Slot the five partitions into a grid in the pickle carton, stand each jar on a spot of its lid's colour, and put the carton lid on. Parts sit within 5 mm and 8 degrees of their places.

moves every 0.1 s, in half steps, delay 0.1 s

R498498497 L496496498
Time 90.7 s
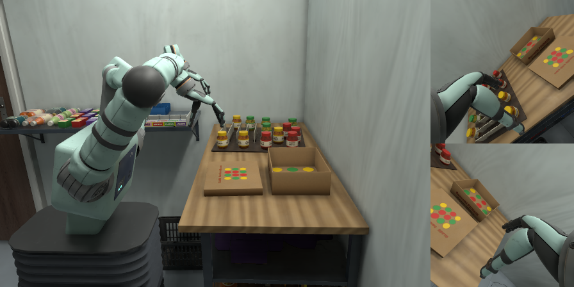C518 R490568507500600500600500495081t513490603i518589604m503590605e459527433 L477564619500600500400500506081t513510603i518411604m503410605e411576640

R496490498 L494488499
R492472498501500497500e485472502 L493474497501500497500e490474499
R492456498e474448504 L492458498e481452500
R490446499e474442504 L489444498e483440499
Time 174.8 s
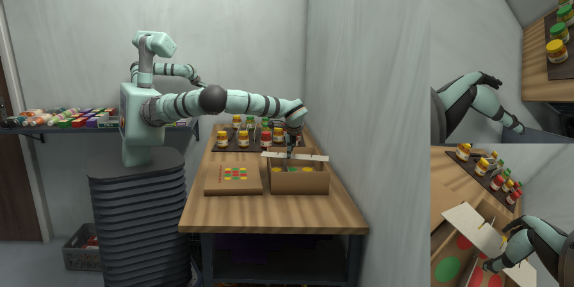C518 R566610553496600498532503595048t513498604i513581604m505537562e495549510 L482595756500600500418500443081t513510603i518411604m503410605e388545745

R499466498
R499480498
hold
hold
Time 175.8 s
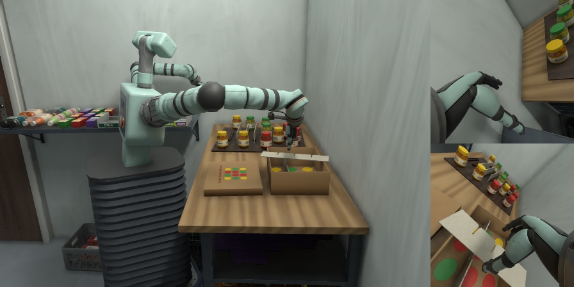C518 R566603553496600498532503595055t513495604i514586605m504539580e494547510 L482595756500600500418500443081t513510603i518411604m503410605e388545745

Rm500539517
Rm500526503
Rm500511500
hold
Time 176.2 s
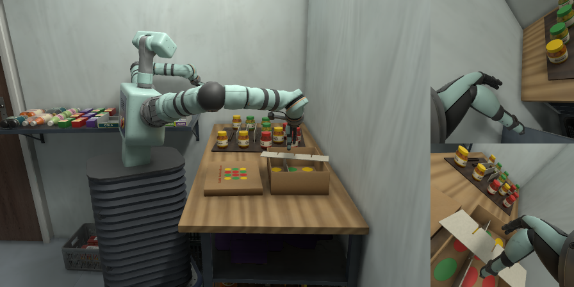C518 R566603553496600498532503595081t513489603i517586605m504585606e494547510 L482595756500600500418500443081t513510603i518411604m503410605e388545745

Rt500507502i501500500m500498500
R499498503494500502500t500513502i500494500m500491500
R503498508486500504500t500517502i500490500m500489500
R506500510480500506500t500513500m500489499
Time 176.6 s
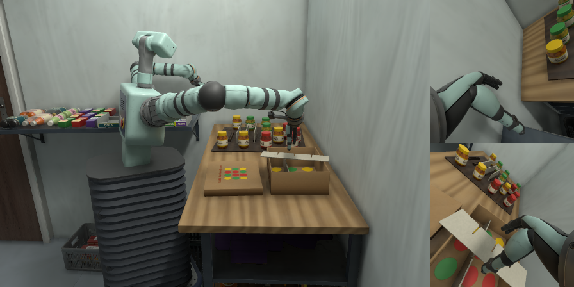C518 R567603553495600495532507595073t513497605i518581606m504583606e495547510 L482595756500600500418500443081t513510603i518411604m503410605e388545745

R510500512475500509500t500510499i500492499m500489499
R511500514472500508500t500509500i500490500m500488500
R510500515472500508500t500512500i500489500m500488500
R510500515470500509500t500512500i500488500m500488500
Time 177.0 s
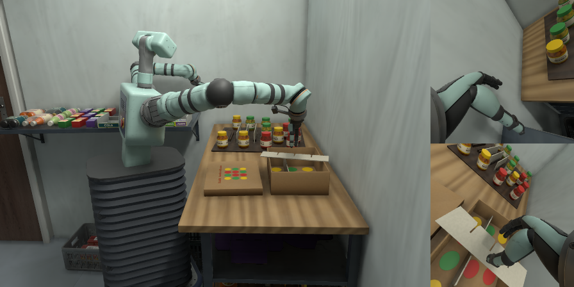C518 R569604556489596476531527591046t513511605i518570606m504569605e501546517 L482595756500600500418500443081t513510603i518411604m503410605e388545745

R510502515470498509500t500507500
R510500515472498508500t500503499i500497499m500498499
R510500512471500507500t500499500i500498500m500499500
R510502512469500508500t500499500
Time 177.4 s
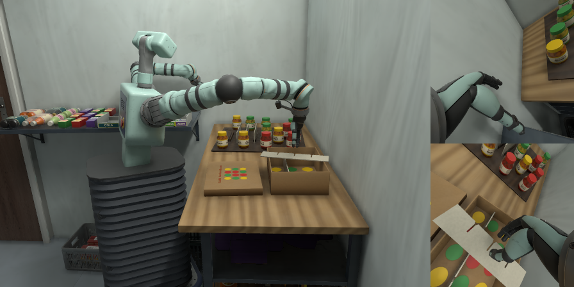C518 R572605558482588455527548583029t513520604i517560605m504561605e509544527 L482595756500600500418500443081t513510603i518411604m503410605e388545745

R509502513470500509500t500503500i500497500
R510502515472500508500t500501500i500499500
R511502514472500508500i500499500
R510504512470500509500t500504499i500497499m500498500
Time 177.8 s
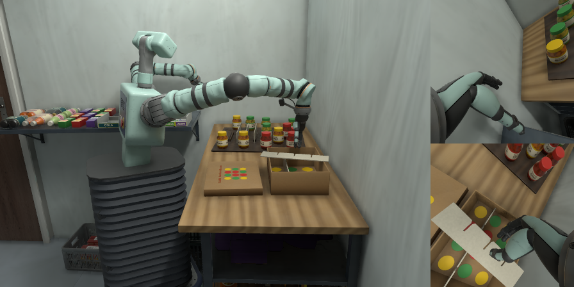C518 R574605561477574437524567570027t513520604i517558605m504560605e515545540 L482595757500600500418500443081t513510603i518411604m503410605e388545745

R509504513472498508500t500502500i500498500m500497500
R508502512472498508500t500503500i500498500m500499500e521534563
R508504509474500507500t500499500i500500501m500499500e518540562
R504510502482500505500t500501500i500499500e513530546
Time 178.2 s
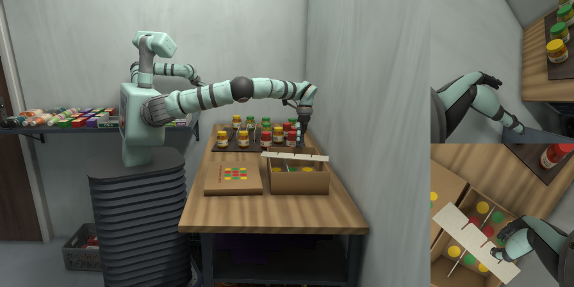C518 R577606563472557422518582554022t513523604i517556605m504558605e520549554 L482595757500600500418500443081t513510603i518411604m503410605e388545745

R498514497488500503500t500499500i501500500m500499500e506524525
R495516489
R493520485i500501500
R492514488
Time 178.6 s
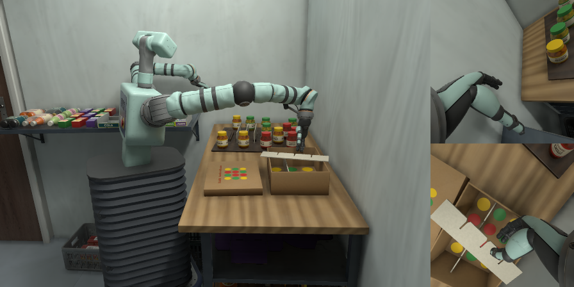C518 R577610562471550418516587547022t513522604i518556605m504557605e522554559 L482595757500600500418500443081t513510603i518411604m503410605e387545745

hold
hold
hold
R496502490
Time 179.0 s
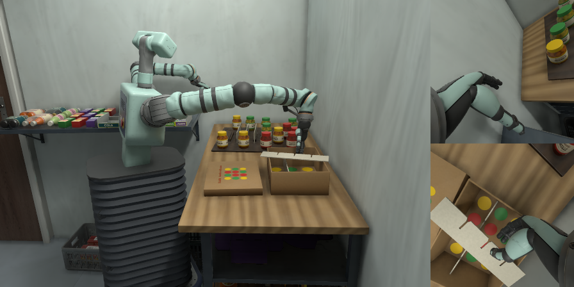C518 R576611561471550418516587547023t513522604i518557605m504557605e522554557 L482595757500600500418500443081t513510603i518411604m503410605e387545745

R493506481
R492508479
R493506481
R493506485
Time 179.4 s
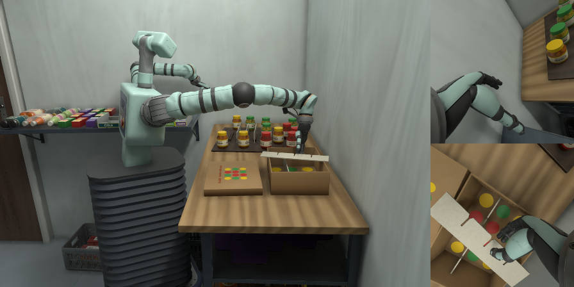C518 R576613558471550418517587547023t513522604i518557605m504557605e522554555 L482595757500600500418500443081t513510603i518411604m503410605e387545745

R493506485
R493504485
R494504487
hold
